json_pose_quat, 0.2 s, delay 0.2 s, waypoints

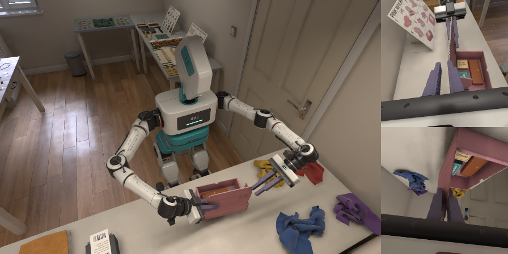R 568 -100 166, 5 83 -56, -100 6 1, 11. L 624 55 269, -5 -78 -62, -100 6 0, 16. Base. Camera 895 -398 1054, -65 32 -69, 43 90 2
{"right": {"position": [0.568, -0.100, 0.166], "rotation": [0.340, -0.605, 0.644, 0.323], "gripper": 0.011}, "left": {"position": [0.624, 0.055, 0.269], "rotation": [0.317, 0.619, -0.655, 0.296], "gripper": 0.016}, "base": [0.000, 0.000, 0.000]}

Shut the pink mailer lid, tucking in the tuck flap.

{"right": {"position": [0.564, -0.087, 0.163], "rotation": [0.337, -0.616, 0.629, 0.333], "gripper": 0.000}, "left": {"position": [0.618, 0.053, 0.264], "rotation": [0.318, 0.616, -0.655, 0.300]}, "base": [0.000, 0.000, -0.001]}
